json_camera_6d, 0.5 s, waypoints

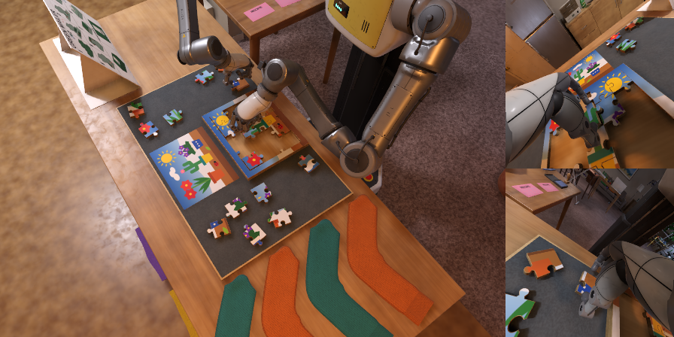R -52 -324 1362, 1 49 87, 86 -45 24, 30, tips 14 19 122, 16 83 123, 7 47 80, -11 43 71. L -24 -139 1237, -4 48 87, 83 -48 30, 26, tips 15 -21 122, 18 -77 124, 7 -48 68, -11 -47 60. Base. Camera 1896, 0 -49 -87
{"right": {"position": [-0.052, -0.324, 1.362], "rotation": [-0.509, -0.749, 0.424, 0.861, -0.448, 0.241], "gripper": 0.030, "thumb": [0.014, 0.019, 0.122], "index": [0.016, 0.083, 0.123], "middle": [0.007, 0.047, 0.080], "ring": [-0.011, 0.043, 0.071]}, "left": {"position": [-0.024, -0.139, 1.237], "rotation": [-0.561, -0.734, 0.382, 0.827, -0.477, 0.298], "gripper": 0.026, "thumb": [0.015, -0.021, 0.122], "index": [0.018, -0.077, 0.124], "middle": [0.007, -0.048, 0.068], "ring": [-0.011, -0.047, 0.060]}, "base": [0.000, 0.000, 0.000]}

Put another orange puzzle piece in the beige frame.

{"right": {"position": [-0.050, -0.319, 1.371], "rotation": [-0.506, -0.751, 0.425, 0.863, -0.446, 0.239], "gripper": 0.030, "thumb": [0.015, 0.019, 0.122], "index": [0.016, 0.083, 0.123], "middle": [0.007, 0.047, 0.080], "ring": [-0.011, 0.044, 0.070]}, "left": {"position": [-0.024, -0.137, 1.244], "rotation": [-0.568, -0.735, 0.370, 0.822, -0.485, 0.298], "gripper": 0.011, "thumb": [0.016, -0.033, 0.120], "index": [0.019, -0.065, 0.119], "middle": [0.007, -0.048, 0.067], "ring": [-0.011, -0.047, 0.060]}, "base": [0.000, 0.000, 0.000]}
